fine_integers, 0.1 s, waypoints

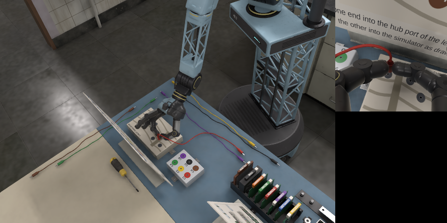R 734 331 108, 71 37 -60, 52 -85 10, 4, tips 0 -16 159, 30 95 176, 0 11 160, -30 95 176. Base. Camera 817 1086 1157, -12 -63 -77, -93 34 -13
73381,33135,10833,-25509,-7939,-13199,384,0,-1581,15859,3034,9485,17598,0,1133,16034,-3034,9544,17585,0,0,0

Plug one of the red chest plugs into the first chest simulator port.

74032,33399,9133,-25285,-6950,-13577,0,0,-276,15047,3034,9493,17591,0,-957,14640,-3034,9553,17578,0,1,9
